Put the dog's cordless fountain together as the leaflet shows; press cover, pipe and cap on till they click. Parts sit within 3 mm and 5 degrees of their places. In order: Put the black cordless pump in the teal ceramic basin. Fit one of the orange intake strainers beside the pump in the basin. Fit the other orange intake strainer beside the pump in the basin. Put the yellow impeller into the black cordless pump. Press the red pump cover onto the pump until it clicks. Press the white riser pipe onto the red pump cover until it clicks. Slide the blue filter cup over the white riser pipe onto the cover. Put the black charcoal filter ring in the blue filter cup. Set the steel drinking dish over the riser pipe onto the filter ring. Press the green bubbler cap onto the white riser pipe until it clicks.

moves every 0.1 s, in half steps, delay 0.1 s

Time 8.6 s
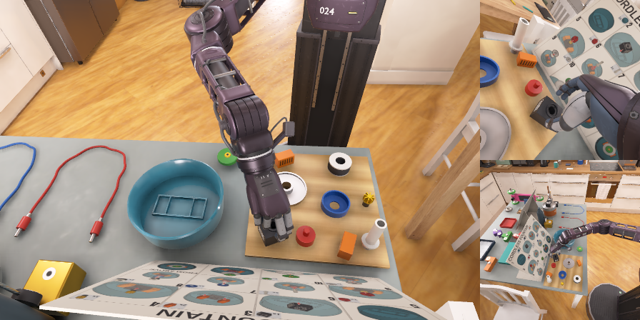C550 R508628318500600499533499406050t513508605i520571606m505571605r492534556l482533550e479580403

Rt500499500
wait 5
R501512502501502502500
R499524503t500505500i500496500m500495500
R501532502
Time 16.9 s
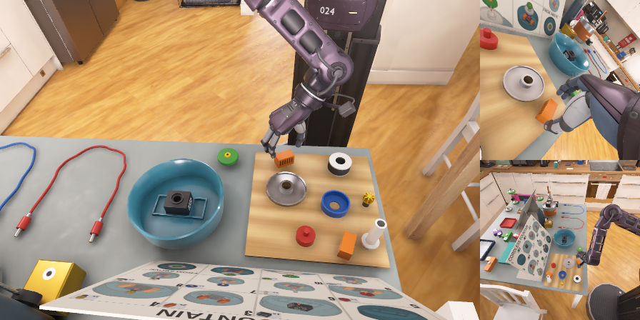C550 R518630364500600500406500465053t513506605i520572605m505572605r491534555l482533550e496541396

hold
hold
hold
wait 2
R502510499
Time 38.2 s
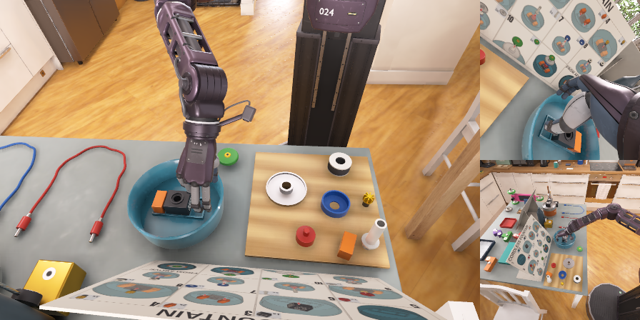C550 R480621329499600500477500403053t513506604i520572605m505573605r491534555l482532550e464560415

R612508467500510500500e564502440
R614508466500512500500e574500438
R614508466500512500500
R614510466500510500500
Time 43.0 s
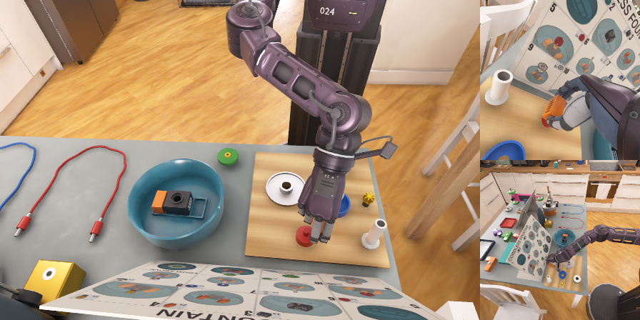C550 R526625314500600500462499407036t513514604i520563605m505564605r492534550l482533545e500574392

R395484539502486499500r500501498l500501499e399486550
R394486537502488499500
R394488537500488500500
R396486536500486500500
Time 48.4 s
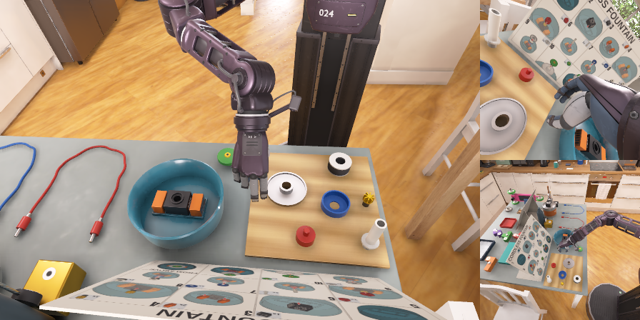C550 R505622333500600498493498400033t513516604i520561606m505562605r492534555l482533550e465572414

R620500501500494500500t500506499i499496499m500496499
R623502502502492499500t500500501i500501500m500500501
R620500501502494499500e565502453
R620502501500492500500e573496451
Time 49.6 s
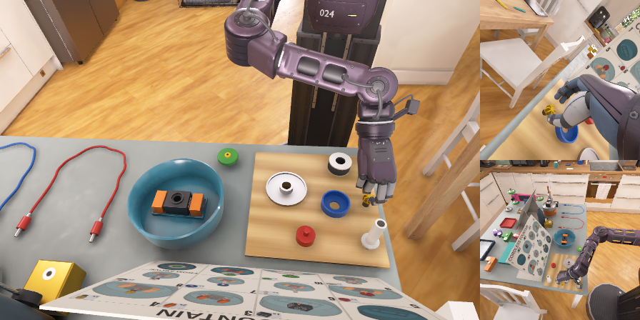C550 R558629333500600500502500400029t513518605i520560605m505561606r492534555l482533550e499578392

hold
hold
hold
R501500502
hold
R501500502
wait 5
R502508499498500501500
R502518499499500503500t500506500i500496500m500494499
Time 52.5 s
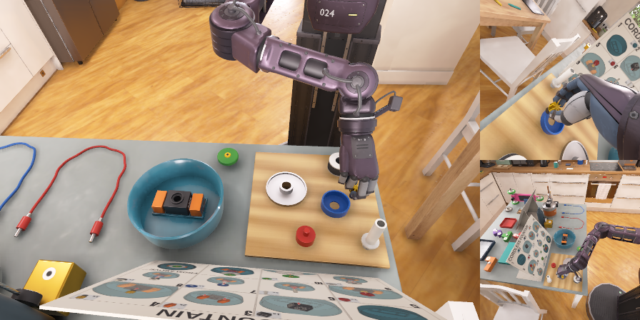C550 R547625333500600500502500400014t513525605i520552605m505552605r492534551l483533546e492575395

R389486504e423484544
R390486503i499495498m500494498r500501498l500501499e430484545
R388484502e435486547
R390486503t500512496i499494498l500501499e441490549
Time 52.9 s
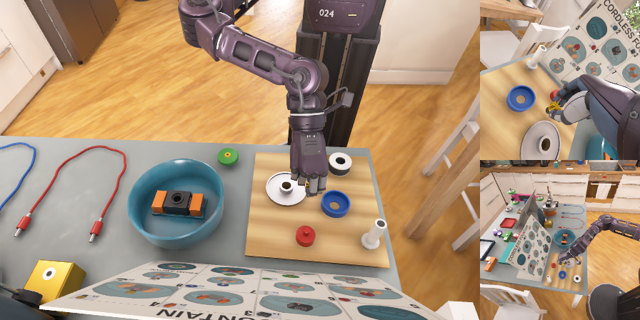C550 R524622334500600500502500400014t513526605i520553605m505553605r492534549l482534544e477572403

R390488503r499501499e445486550
R390488503t500513496m500493497l500501499
R390486503
R389486504t501514496m500492497r500501499
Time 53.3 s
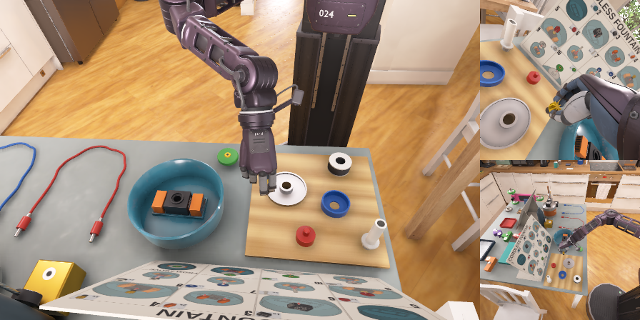C550 R502620334500600500502500400014t513526605i519553605m505553605r491535547l482535543e466570413

R390486503
R390486503
R390488503
R394492502e485496522
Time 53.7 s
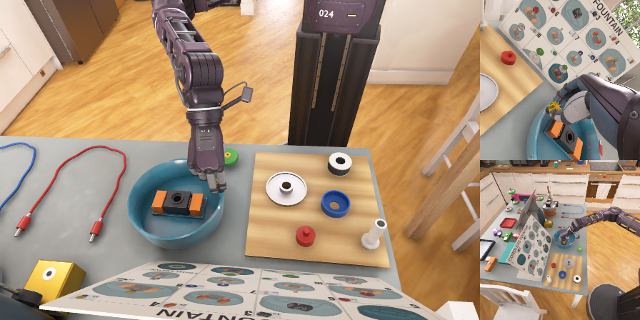C550 R480618335500600500502500400014t513526605i519553605m505553605r492536547l482535543e459569421

R400498501e491500515
R416504503e494502507
R445514504
R472512501
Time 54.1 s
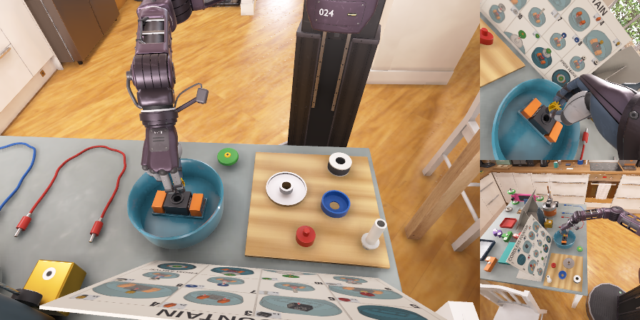C550 R461618335500600500502500400014t513526605i519553605m505553605r492536547l482535543e457570425

hold
hold
hold
hold
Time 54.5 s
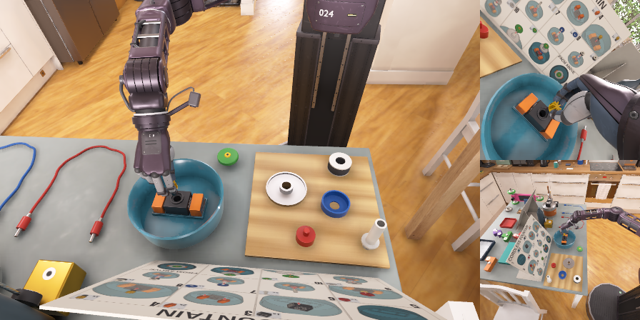C550 R458619335500600500502500400014t513526605i519553605m505553605r492536547l482535543e457570425

hold
hold
hold
hold
R504498500t500514496
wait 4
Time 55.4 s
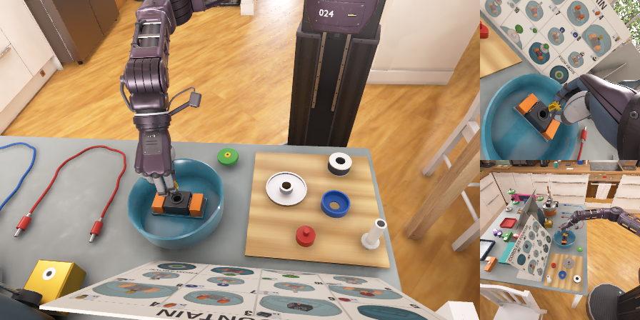C550 R459619335500600500502500400014t513526605i519553605m505553606r492536547l482535543e457570425

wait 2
R502508504
R502516506500500504500
R502522506
R502522504
R501518502
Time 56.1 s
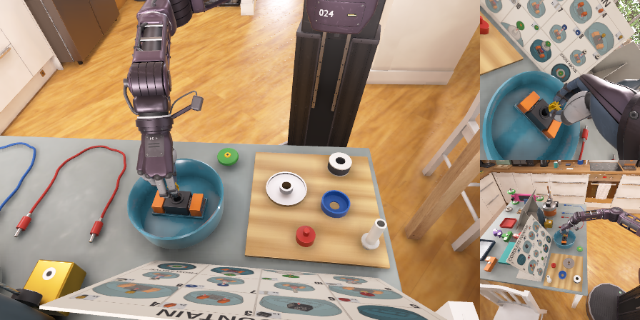C550 R459622335498600500502500400014t513526605i519553605m505553606r492536547l482535543e457572425

R501514502
R503510501
R503508501
R503504501
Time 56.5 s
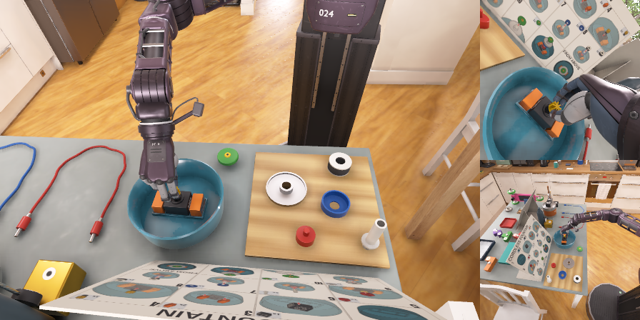C550 R458626336498600500502500400014t513526605i519553605m505553606r492536547l482535543e457573425

hold
hold
hold
R503506501
R503516501
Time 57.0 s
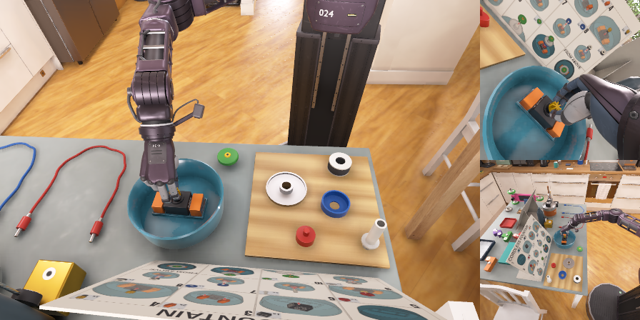C550 R458626336498600500502500400014t513526605i519553605m505553606r492536547l482535543e457574425

R503518501
R503514501t500510497i500495499m499494498
Rt500504499i500498499m500498499
R503498503t500499500i500501500m500501500
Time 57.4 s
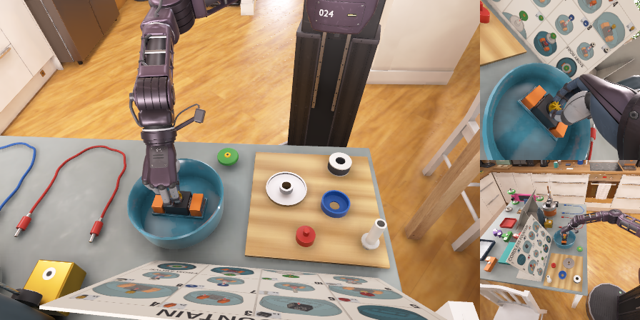C550 R458630335498600500502500400014t513526605i520553605m505553606r492536547l482535543e458575425

Rt500497500i499504500m501503500
Rt500495500i499505500m500505500
Rt500494500i500506500m500506500r500500503l500499503
Rt500496500i501503500m500504500r500499503
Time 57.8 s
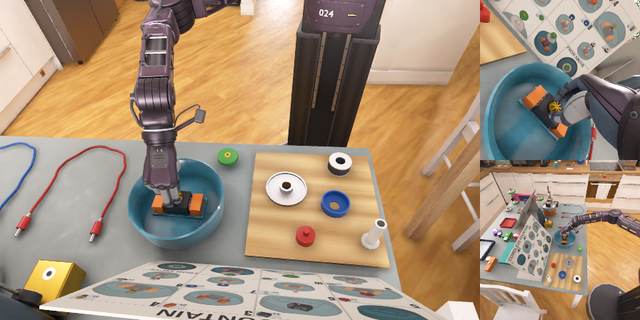C550 R458630336498600500502500400021t513523605i519556605m506556606r492536547l482535543e458575425

Rr500498505l501498505
R506492499r500499503l500499503
R512480497t500500499l500500502
R533470490t500505499i500499500m500498499r500500504l500500503
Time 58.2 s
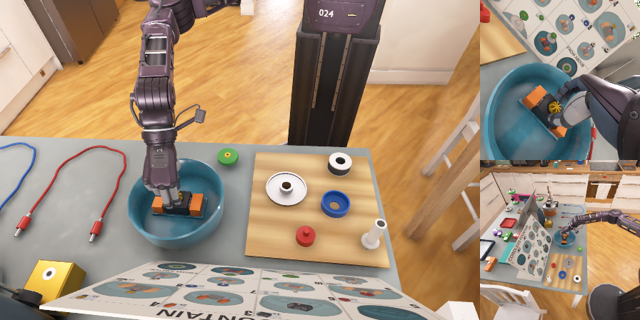C550 R459629336498600500502500400028t513519605i520560605m506560606r492534552l482533547e458575425

R560468483t501510498i499497499m500496498r500500502l501500501
R587476476t500502500i500499500m500498500r500500502l501499502
R605484470t500504499i500497499m500497499l501500500e527488460
R610496468502500499500t500499500i500501500m500501500l500500501e535492455
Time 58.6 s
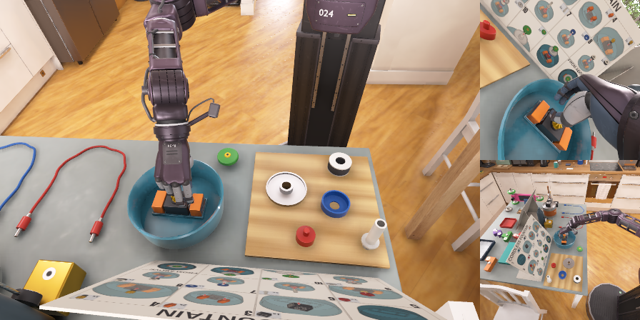C550 R469624332498600500502500400019t513525604i520558605m506557604r492534554l482533549e459573422

R610500468t500505499i500498500m500498499r500500499l500500499e542496450
R610504468t501509498i499496500m500496499r500500498l500500498e546500450
R610504468499500498500t501510497i499495499e552504448
R610502468t499493502i500501501m500502502r500500502l500500501e556504448
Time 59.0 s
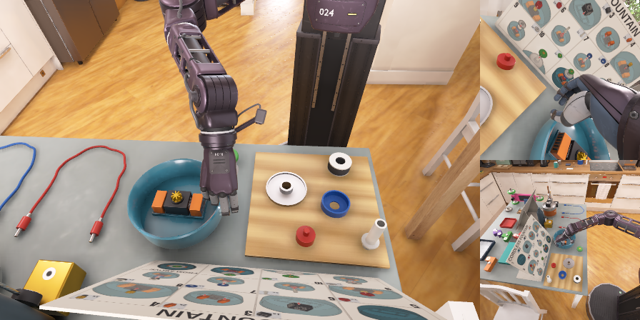C550 R490624326498600501502501400013t513529603i520556605m506555604r492534554l482533549e467572412

R610504468t499489503m500504502r500500502e564504446
R607508470
R601512472499500498500
R582518478
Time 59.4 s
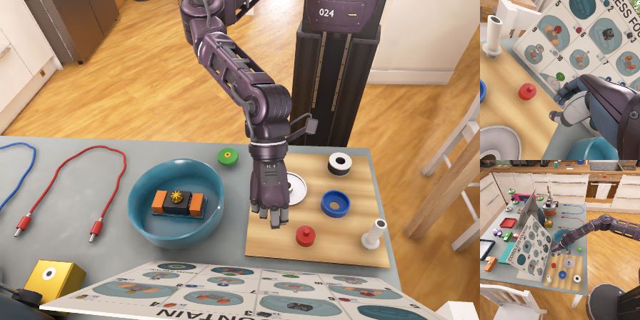C550 R511625319499600500502500400020t513523604i520556606m506557605r492534555l482533550e480572401

R555522485
R530518494
R513510499
hold
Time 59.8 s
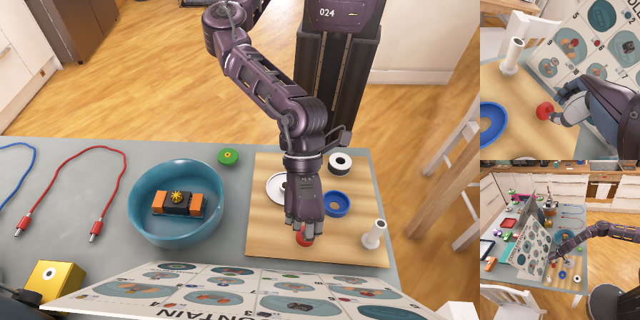C550 R523629315500600500502500400022t513522605i520556606m506557605r492534555l482533550e489576396

hold
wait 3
R500498500
hold
hold
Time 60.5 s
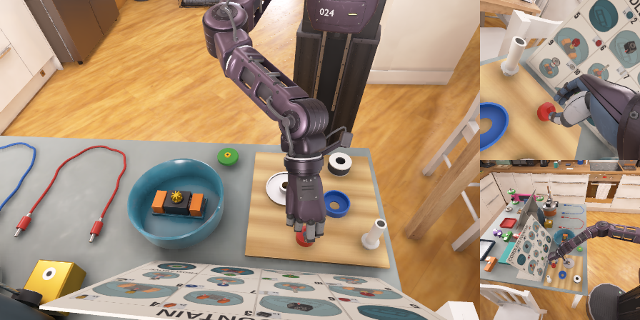C550 R523629315500600500502500400022t513522605i520556606m506557605r492534555l482533550e489576396

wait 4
R503510501
R503520501t500506500i500494500m500495500
R503528501
R503526501t500506500i500494500m500494500
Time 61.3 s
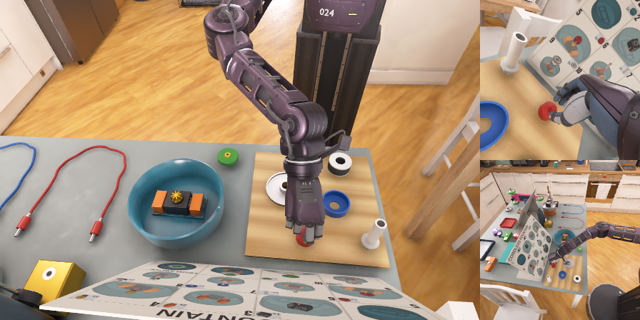C550 R523632315500600500502500400017t513524605i520554606m506555606r492534555l482533550e489577396

R503516503t500505500i500494500m500494500
Rt500505500i500494500m500494500
R501500502t500505500i500493500m500494500
Rt500504499i500497499m500498499
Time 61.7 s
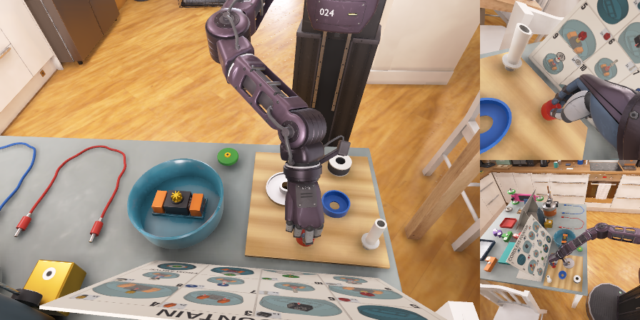C550 R524635315500600500502500400006t513529605i520547606m506549606r492534555l482533550e490579396

Rt501509497i499496498m499496498r500500499l500500499
Rt501515494i499496497m499494496r500500497l500500498
Rt501515494i499495497m499493496l501500498
R501492502t501515494i498493497m500492496l501501498
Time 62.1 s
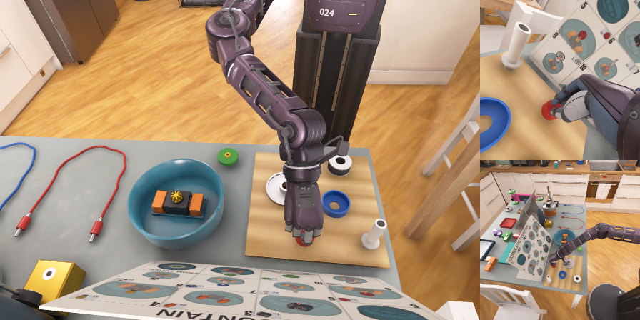C550 R523635315500600500502500400003t513531605i520546605m505548606r492534553l482533548e490579396

R495476504t501514495i498493498r500500498l501501498
R478460509r500500498l500500498e472472510
R451450517e452464520
R424452526502500504500m499491496r500500498l500500498
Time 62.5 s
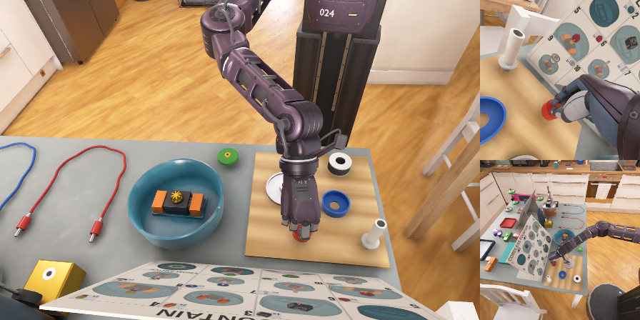C550 R520630316500600500502500400003t513531604i520545606m506549606r492534551l482534546e488577397

R409458530501500506500
R401466534499498509500
R398472535499500509500t500510497i499496498m500493497r500501498l500501498
R398474535499500509500
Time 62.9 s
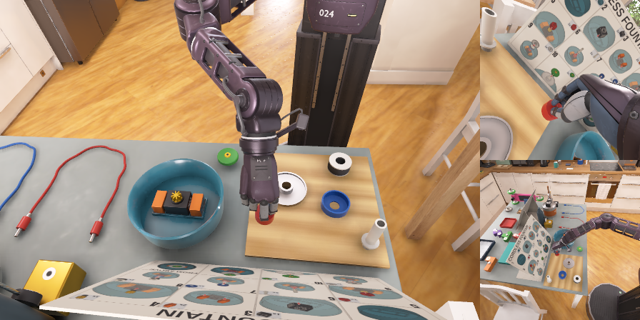C550 R502622322495600500503500400003t513531604i520545605m505548606r492534549l482534544e475571405

R398476535501500508500e447480553
R395476534501500508500i499496499r499501499e454480550
R395478534499500509500e458484549
R399484534499500509500
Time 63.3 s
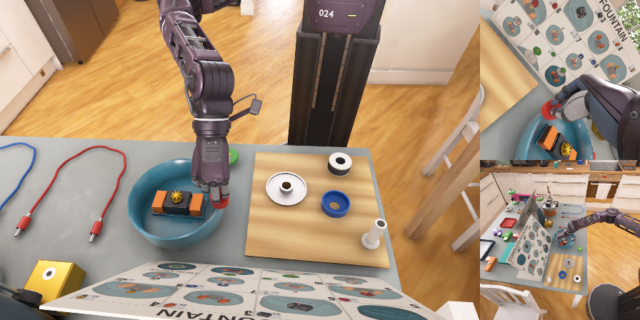C550 R480617329490599500502500400003t513531605i520545605m506548606r491535547l482535543e464568415

R406496534501500508500
R423504524
R451520517t500512496r500501500
R478522509t500513496i499495498
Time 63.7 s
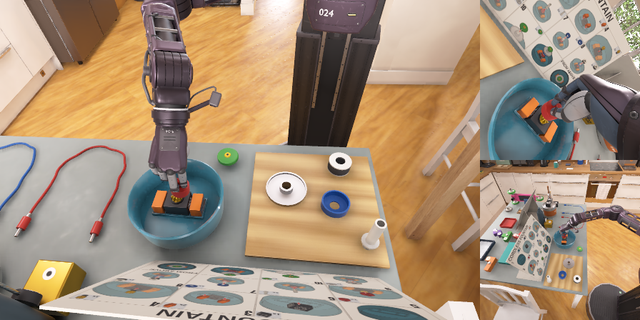C550 R464617334486599500503500400003t513530605i520545606m506548606r491535547l482535543e458567423

Rm499492497
hold
R503498501t501513495m499492496
hold
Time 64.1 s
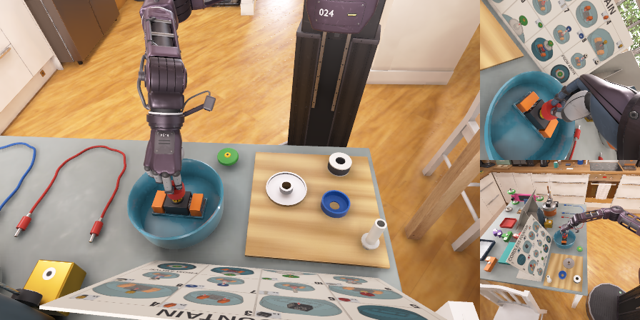C550 R460620335486599500502501400003t513531605i520545605m505548606r491536547l482535543e457569424

hold
hold
hold
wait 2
R503504503494500502500
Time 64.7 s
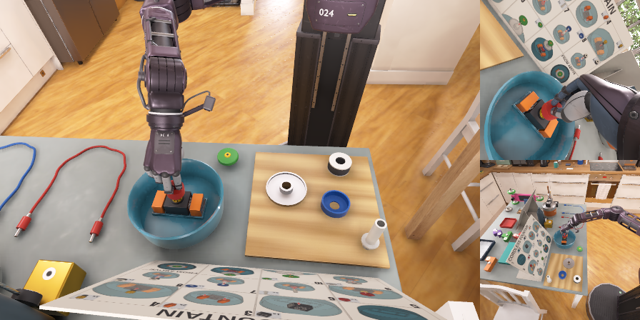C550 R460620335486599500502501400003t513531604i520545605m505548606r491536547l482535543e457569424

R502512506492500501500
R502518506492500501500
R503518503
R504516500
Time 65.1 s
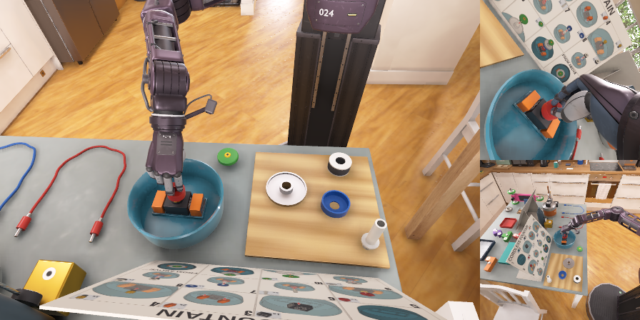C550 R460622336485599496502496400003t513531604i520545605m505548606r491536547l482535543e456570426

R503512501
R499506503
R498502501
R496500502
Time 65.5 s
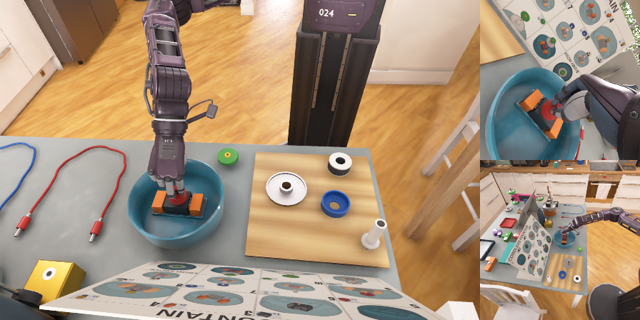C550 R460625336485599496502496400003t513531604i520545605m505548606r491536547l482535543e456572426

R496500502499498498500
R494502501500500485500
R492504501499500472500
R494502501501500476500
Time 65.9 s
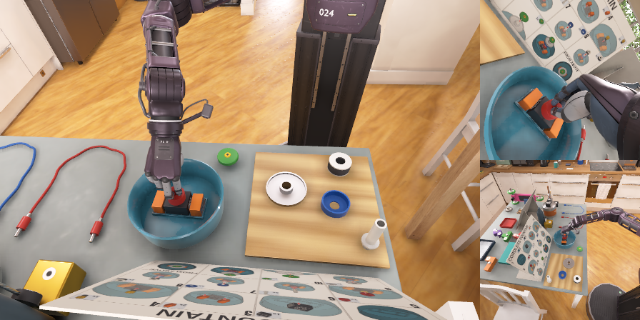C550 R459625336491599496502496400003t513531604i520545605m505548606r491536547l482535543e456572427

R498500501500500489500
Rt500514495i498494497m500491495
hold
Ri498494498
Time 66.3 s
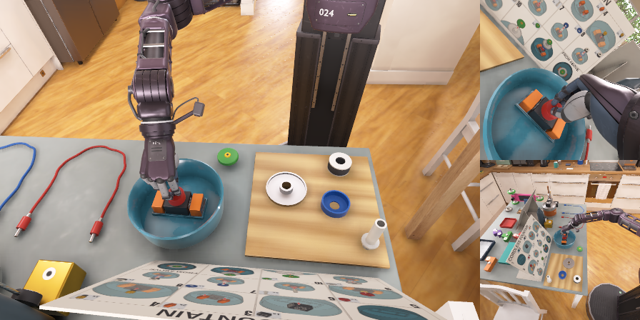C550 R459626336499600495502496400003t513531604i520545605m506548605r491536547l482535543e456574427

Rm499491496
hold
hold
hold
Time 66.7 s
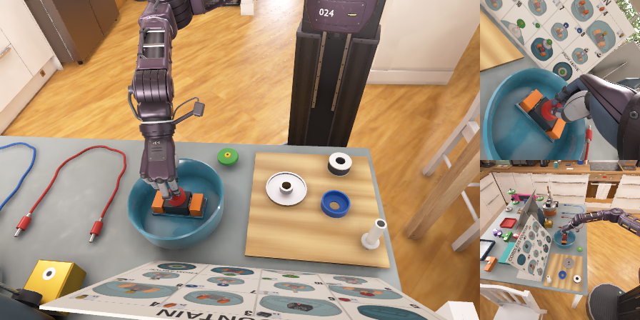C550 R459626336499600496502496400003t513531604i520545606m505549606r491536547l482535543e456574427

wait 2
R503506501
R503514501
R503520501
R503526501
R502530499
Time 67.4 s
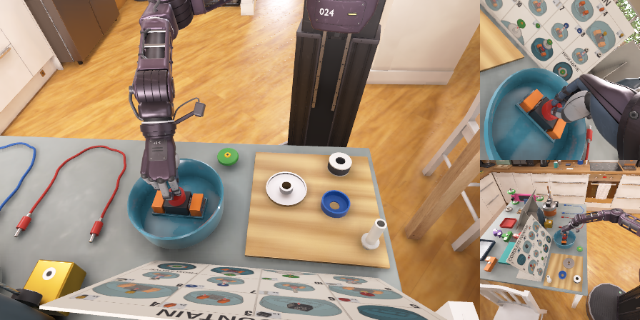C550 R459626336499600495502495400002t513531604i520545606m505549605r491536547l482535543e456574427

R502536499
R502538499
R500542500e502510499
Re501506497
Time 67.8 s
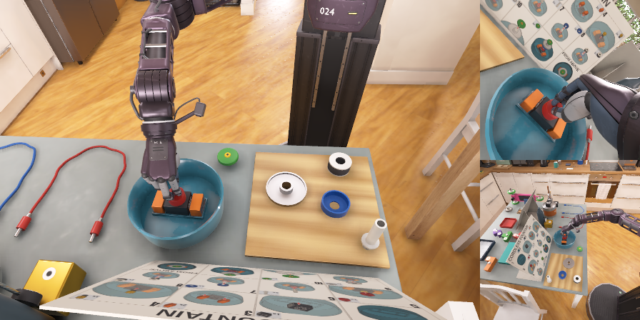C550 R459626336499600494502494400002t513532604i520545606m505550606r491536547l482535543e457575426

hold
hold
hold
R501522497
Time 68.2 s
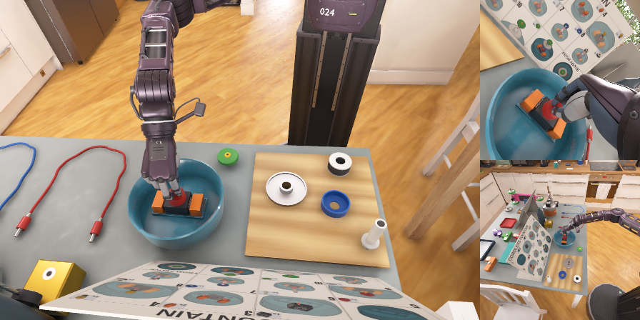C550 R459626336499600494502494400002t513532604i520545606m505550606r491536547l482535543e457574426

R501506497t501510497i499495498m500493497
R501500497t500503499i500498499m500497499
R502498499t500499500i500501500m500501500
R503496501t500498500i500504500m500504500
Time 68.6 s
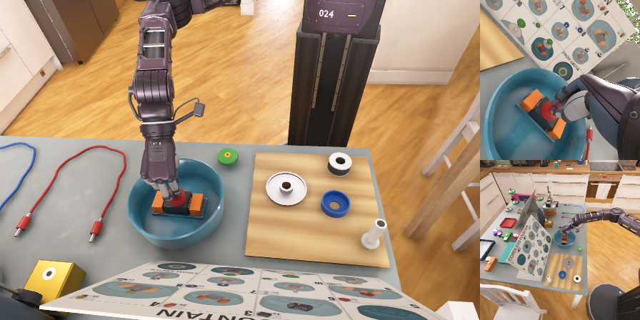C550 R459626336499600496502496400003t513531604i520545605m505549606r491536547l482535543e456573426

R504492500t500496500i500505500m500506500
R511482500t500492500i500511500m500508500r500498502l500500502
R523470497t500494500i500508500m500504500r500498503l500499502
R552462489t500492500i500509500m500505500r500498504l500498505
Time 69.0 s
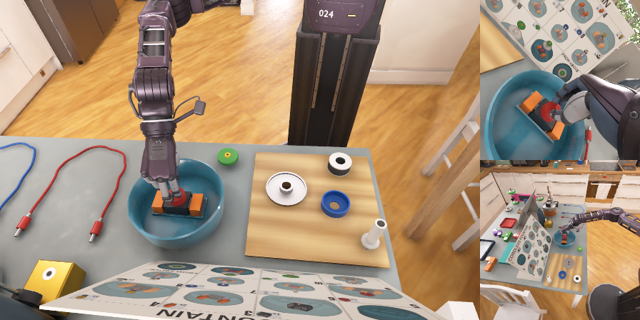C550 R460624335499600496502496400017t513525604i520554606m505557606r491535548l482535544e456572427

R581462481r500499505
R606470474502500499500l500500503
R616480470r500501503l501500501
R620488470502500499500r500500502l501500501e538484447
